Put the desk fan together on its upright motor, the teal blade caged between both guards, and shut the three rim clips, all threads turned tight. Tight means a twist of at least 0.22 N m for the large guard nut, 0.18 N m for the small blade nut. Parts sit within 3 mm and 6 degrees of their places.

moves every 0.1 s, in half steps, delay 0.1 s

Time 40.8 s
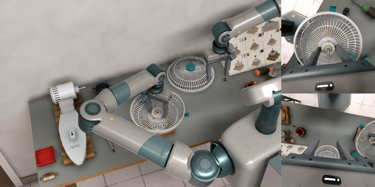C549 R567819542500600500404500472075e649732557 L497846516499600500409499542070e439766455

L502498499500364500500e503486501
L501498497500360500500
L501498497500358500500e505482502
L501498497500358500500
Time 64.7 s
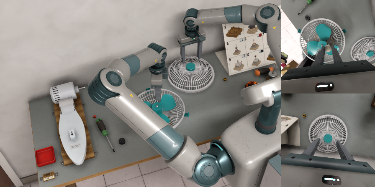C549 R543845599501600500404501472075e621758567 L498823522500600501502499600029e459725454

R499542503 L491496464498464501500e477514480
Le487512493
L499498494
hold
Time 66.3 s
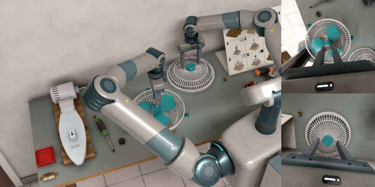C549 R543855599500600500404500472075e620765568 L497823516499600500481500598029e454727448

R501516497 L502524499
L502522499
R501502497500500500460 L501520497
R502500499500500500460 L501516497
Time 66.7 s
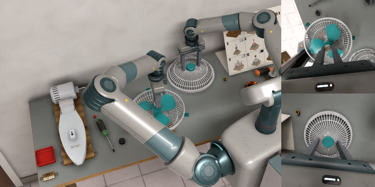C549 R543858599500600500404500472075e620767569 L497828516499600500481500598029e454729450

R502498499500500500460 L502512499
R502498499500500500490
R502498499500500500490
R502498499500500500490
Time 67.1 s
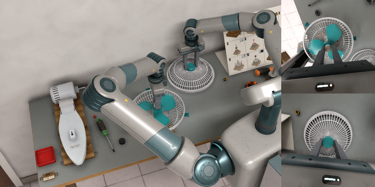C549 R543858599500600500404500472048e620768569 L497830516499600500481500598029e454729451

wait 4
R502474499 L504502500501544497500
R502446495 L504504500501590497500
R499416476 L504504500501626497500e473544504
R497398454 L504504500499640498500
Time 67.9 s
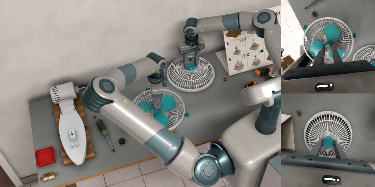C549 R543856599500600500404500472048e620766569 L497830516499600500500500600029e452731451

R497394430e512428483 L504504500499642498500
R496394415e510424479 L504504500499644498500
R496398406 L504504500499644498500
R494398402 L504504500499644498500
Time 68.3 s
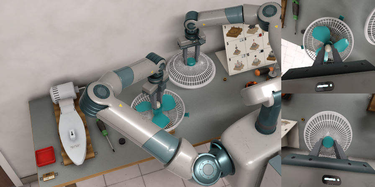C549 R542839590500600500404500472048e623754566 L497830516499600500571500570029e448738451

R494398402 L504504500499644498500e484542508
R494398402 L504504500499644498500
R494400402e497434468 L504504500499646498500
R495404404 L504504500499646498500
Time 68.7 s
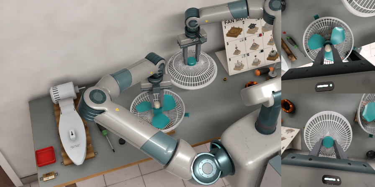C549 R541822574500600500404500472048e625743562 L497830516500600500600500496029e445744451

R495416418 L504504500499644498500e488536508
R497436436 L506504499499644498500
R501460462 L506504499499644498500
L506504499499644498500e491534509
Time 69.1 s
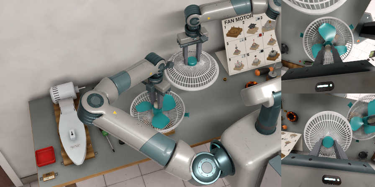C549 R540808560500600500404500472048e625733557 L497830516499600500565500424029e443749452

R504492494 L506504499497644499500
L506504499497644499500
L506504499497646499500e494532510
L506504499497646499500
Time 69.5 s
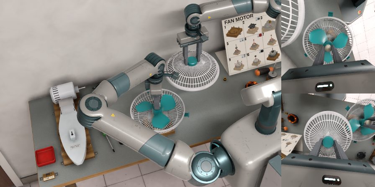C549 R540806558500600500404500472048e625731556 L497830516499600500490500401029e442754452

L506504499497644499500
L505504497497644499500e496528509
L505504497497644499500
L505504497497644499500
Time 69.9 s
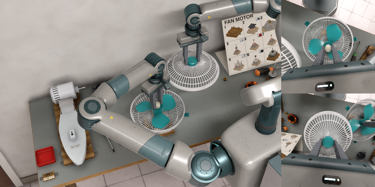C549 R540806558500600500404500472048e625731556 L497830516499600500420500440029e440759453

L505504497497644499500e497526508
L505504497498638501500
L505502497500600500500
L505502497500556500500
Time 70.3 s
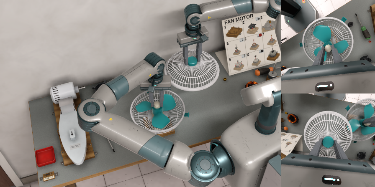C549 R540806558500600500404500472048e625731556 L497830516499600500401499516029e440762454

hold
hold
hold
hold
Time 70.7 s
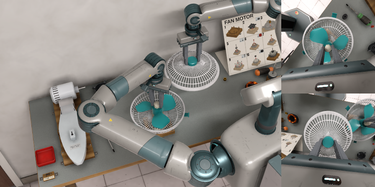C549 R540806558500600500404500472048e625731556 L497830516499600500408499539029e440763454

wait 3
R504498500
hold
hold
L505502497500498500513
L505502497500490500500
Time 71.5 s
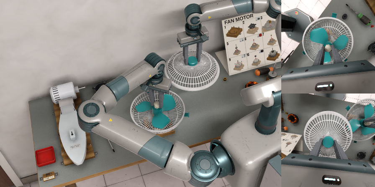C549 R540806558500600500404500472048e625731556 L497830516499600500408499539029e440763454

L504502498500452500500
L502498499500410500500e503488501
L502498499500378500500
L502496499500366500500e506474499
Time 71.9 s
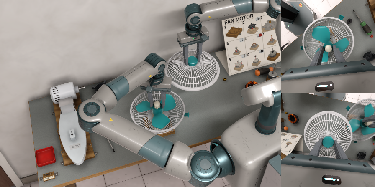C549 R540806558500600500404500472048e625731556 L497831516499600500400499510042e440763454

L502498499500362500500
L502496499500362500500
L502498499500360500500e506478499
L501498497500360500500
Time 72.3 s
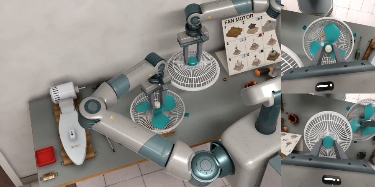C549 R540806558500600500404500472048e625731556 L497831516500600499423499437042e441759453

L501498497501360502500
L501498497501360502500e505478497
L502496499501362502500
L502496499502362499500
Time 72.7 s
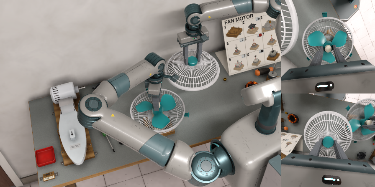C549 R540806558500600500404500472048e625731556 L497831516500600499492499400042e442755453

L502496499502360499500e510474497
L501498497500360500500
L502498499501360502500
L502498499501360502500e511472499
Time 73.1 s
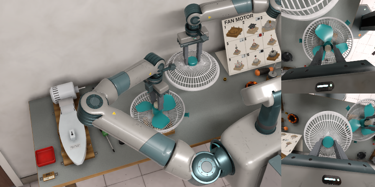C549 R540806558500600500404500472048e625731556 L497830516500600499566499425042e443750452

L504498498501360502500
L502496499500360500500
L502498499500362500500e513470498
L501498497500362500500
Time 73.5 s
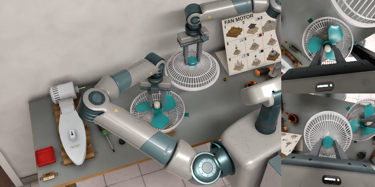C549 R540806558500600500404500472048e625731556 L497830516500600500600500495042e445746451

L502498499501360502500
L502496499501368502500e518466500
L502496499501402502500
L501498497500444500460
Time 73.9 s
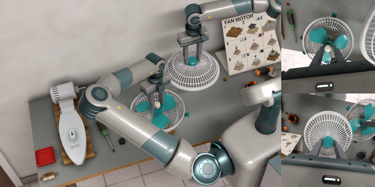C549 R540806558500600500404500472048e625731556 L497830516500600500575500566042e447740451

L501498497500480500460
L501498497500504500463
L502498499500548500500
L502500499500592500500
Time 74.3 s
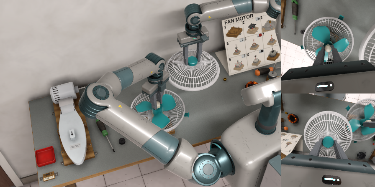C549 R540806558500600500404500472048e625731556 L497830516500600500566500575028e448738450

L502500499502626499500e484534504
L502500499502640499500
L502500499500644500500
L504500498500646500500
